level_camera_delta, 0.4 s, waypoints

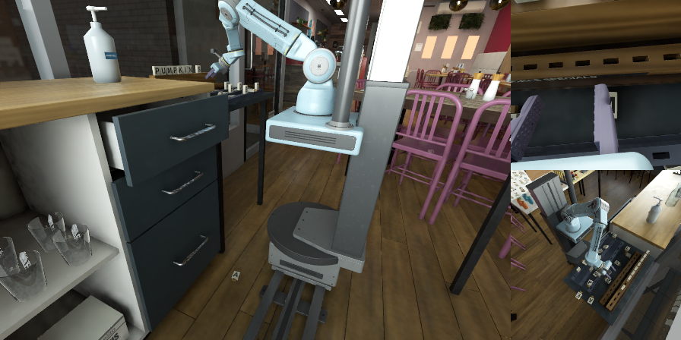R -237 91 1445, -70 66 27, 31 -5 95, 58. Base. Camera 982, 1 42 91, 100 -3 0

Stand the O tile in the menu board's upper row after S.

R557527443480491436500 B500500500
